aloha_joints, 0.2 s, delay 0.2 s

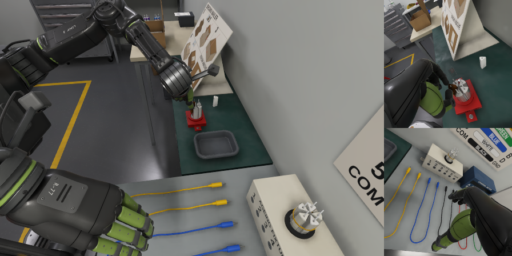R joints 99 50 -68 118 -106 98 -116, 456 -185 184, 0 0 -100, 100 0 0, 96, tips 15 -12 123, 21 106 124, 4 106 125, -13 107 122, -28 104 102. L joints 115 24 -124 83 89 -106 161, 541 267 78, 22 15 -96, 32 -94 -7, 3, tips 17 -33 106, 18 -59 108, 7 -43 71, -10 -41 63, -21 -39 57. Torso joints 263. Base. Camera 594 -291 512, -6 71 -70, 100 8 0
[2.010, 0.414, -2.160, 1.440, 1.557, -1.843, 2.817, 0.03, 0.017, -0.033, 0.106, 0.018, -0.059, 0.108, 0.007, -0.043, 0.071, -0.010, -0.041, 0.063, -0.021, -0.039, 0.057, 1.732, 0.875, -1.192, 2.061, -1.841, 1.709, -2.032, 1.00, 0.015, -0.012, 0.123, 0.021, 0.106, 0.124, 0.004, 0.106, 0.125, -0.013, 0.107, 0.122, -0.028, 0.104, 0.102, 0.263, 0.000, 0.000, 0.000]

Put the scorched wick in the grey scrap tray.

[2.037, 0.413, -2.144, 1.427, 1.566, -1.874, 2.789, 0.00, 0.018, -0.035, 0.106, 0.018, -0.058, 0.108, 0.007, -0.043, 0.071, -0.010, -0.041, 0.063, -0.021, -0.039, 0.057, 1.732, 0.875, -1.192, 2.061, -1.841, 1.708, -2.032, 1.00, 0.015, -0.012, 0.123, 0.021, 0.106, 0.124, 0.004, 0.106, 0.125, -0.013, 0.107, 0.122, -0.028, 0.104, 0.102, 0.263, 0.000, 0.000, 0.000]
